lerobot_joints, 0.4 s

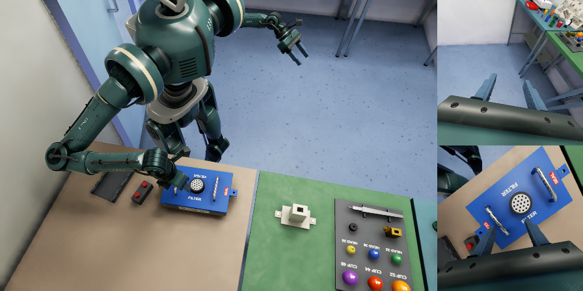R joints -29 59 19 137 71 -91 118, 265 -312 971, 6 21 -98, 100 7 7, 62. L joints -49 26 51 130 -112 48 -20, 307 470 1004, 82 -1 -57, 0 -100 1, 57. Torso joints 496. Base. Camera 645 -546 1840, -35 42 -83, 79 61 -3
{"right_j1.pos": -28.9, "right_j2.pos": 59.0, "right_j3.pos": 18.8, "right_j4.pos": 137.5, "right_j5.pos": 70.5, "right_j6.pos": -91.4, "right_j7.pos": 118.5, "right_grip.pos": 56, "left_j1.pos": -48.5, "left_j2.pos": 25.7, "left_j3.pos": 50.6, "left_j4.pos": 129.6, "left_j5.pos": -111.9, "left_j6.pos": 48.0, "left_j7.pos": -20.2, "left_grip.pos": 52, "t1.pos": 495.9, "forward.pos": 0.0, "left.pos": 0.0, "turn_left.pos": 0.0}

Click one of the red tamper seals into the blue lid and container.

{"right_j1.pos": -45.2, "right_j2.pos": 40.5, "right_j3.pos": 43.0, "right_j4.pos": 134.2, "right_j5.pos": 79.2, "right_j6.pos": -91.7, "right_j7.pos": 104.9, "right_grip.pos": 30, "left_j1.pos": -48.5, "left_j2.pos": 25.8, "left_j3.pos": 50.6, "left_j4.pos": 129.6, "left_j5.pos": -112.0, "left_j6.pos": 48.1, "left_j7.pos": -20.1, "left_grip.pos": 52, "t1.pos": 495.6, "forward.pos": 0.0, "left.pos": -0.1, "turn_left.pos": 0.0}
